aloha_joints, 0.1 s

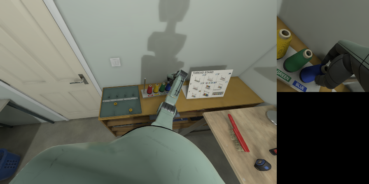R joints 5 43 57 18 -67 -47, 833 -8 127, 9 -15 -99, 81 58 -1, 21, tips 20 28 149, 21 81 150, 8 54 76, -13 52 68. Torso joints 744. Base. Head 24 54. Camera 97 30 865, 54 24 -81, 41 -91 0
[0.095, 0.749, 0.993, 0.314, -1.167, -0.812, 0.18, 0.020, 0.028, 0.149, 0.021, 0.081, 0.150, 0.008, 0.054, 0.076, -0.013, 0.052, 0.068, 0.744, 0.000, 0.000, 0.000, 0.420, 0.937]

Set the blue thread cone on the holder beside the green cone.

[0.095, 0.749, 0.998, 0.313, -1.172, -0.810, 0.19, 0.021, 0.028, 0.149, 0.021, 0.082, 0.150, 0.008, 0.054, 0.076, -0.013, 0.052, 0.068, 0.744, 0.000, 0.000, 0.000, 0.420, 0.937]
